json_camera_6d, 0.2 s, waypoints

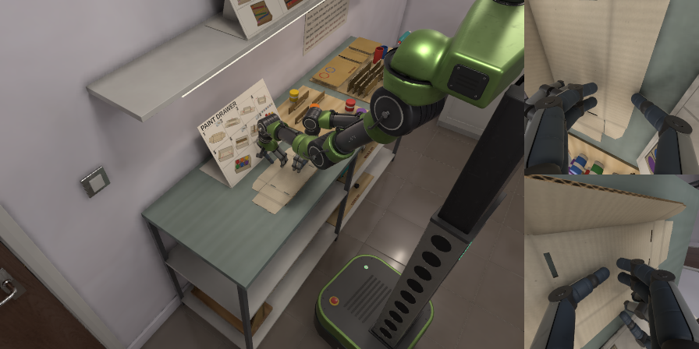R 159 -27 1625, -36 90 22, -47 3 -88, 10, tips 0 -11 143, 12 15 147, -12 15 147. L 69 -55 1639, 41 67 62, -74 -16 66, 48, tips 0 37 146, 12 -28 146, -12 -28 147. Base. Camera 2062, -2 -68 -74
{"right": {"position": [0.159, -0.027, 1.625], "rotation": [0.803, 0.427, -0.416, -0.471, 0.027, -0.882], "gripper": 0.010, "thumb": [0.000, -0.011, 0.143], "index": [0.012, 0.015, 0.147], "middle": [-0.012, 0.015, 0.147]}, "left": {"position": [0.069, -0.055, 1.639], "rotation": [-0.539, 0.726, -0.428, -0.736, -0.159, 0.658], "gripper": 0.048, "thumb": [0.000, 0.037, 0.146], "index": [0.012, -0.028, 0.146], "middle": [-0.012, -0.028, 0.147]}, "base": [0.000, 0.000, 0.000]}

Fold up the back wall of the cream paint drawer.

{"right": {"position": [0.158, -0.018, 1.635], "rotation": [0.804, 0.429, -0.413, -0.467, 0.024, -0.884], "gripper": 0.048, "thumb": [0.000, -0.049, 0.149], "index": [0.012, 0.016, 0.147], "middle": [-0.012, 0.016, 0.147]}, "left": {"position": [0.074, -0.048, 1.640], "rotation": [-0.534, 0.725, -0.435, -0.724, -0.127, 0.678], "gripper": 0.032, "thumb": [0.000, 0.018, 0.143], "index": [0.012, -0.027, 0.146], "middle": [-0.012, -0.027, 0.147]}, "base": [0.000, 0.000, 0.000]}
